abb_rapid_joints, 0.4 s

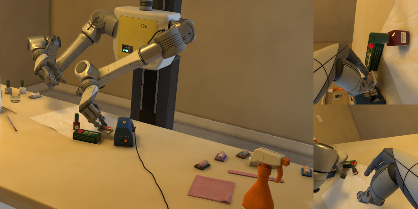R joints 31 28 -13 120 60 -73 58, 620 -73 135, -15 79 -59, 98 19 1, 26, tips 14 21 134, 17 80 135, 7 47 80, -11 43 71. L joints 88 37 -105 94 47 -94 74, 728 212 47, -6 71 -70, -100 -8 0, 4, tips 16 -35 134, 18 -62 136, 7 -48 70, -11 -46 62. Torso joints 578. Camera 1949 1024 637, -85 -41 -32, -46 88 8
T_ROB_R: MoveAbsJ [31.0,27.9,-13.2,120.4,59.5,-73.4,58.0], vmax, fine, tool0;
T_ROB_R: g_MoveTo 26.0;
T_ROB_R: Set_thumb [13.8,21.3,133.6];
T_ROB_R: Set_index [16.6,79.7,134.9];
T_ROB_R: Set_middle [7.0,47.4,79.8];
T_ROB_R: Set_ring [-10.8,43.4,71.3];
T_ROB_L: MoveAbsJ [88.4,37.4,-105.2,94.4,46.7,-93.5,74.1], vmax, fine, tool0;
T_ROB_L: g_MoveTo 3.6;
T_ROB_L: Set_thumb [16.0,-35.2,134.0];
T_ROB_L: Set_index [17.5,-62.2,135.8];
T_ROB_L: Set_middle [7.0,-47.8,69.8];
T_ROB_L: Set_ring [-10.9,-46.2,61.9];
Set_torso [577.7];

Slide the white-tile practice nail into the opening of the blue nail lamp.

T_ROB_R: g_MoveTo 26.2;
T_ROB_R: Set_thumb [14.1,21.3,133.7];
T_ROB_R: Set_index [16.6,79.4,134.8];
T_ROB_R: Set_middle [7.1,47.4,79.9];
T_ROB_R: Set_ring [-10.8,43.3,70.8];
T_ROB_L: MoveAbsJ [86.9,36.0,-103.6,87.5,51.0,-96.6,75.8], vmax, fine, tool0;
T_ROB_L: g_MoveTo 0.0;
T_ROB_L: Set_thumb [17.0,-42.9,132.2];
T_ROB_L: Set_index [18.6,-56.7,134.0];
T_ROB_L: Set_middle [7.0,-47.9,70.0];
T_ROB_L: Set_ring [-10.9,-46.2,62.0];
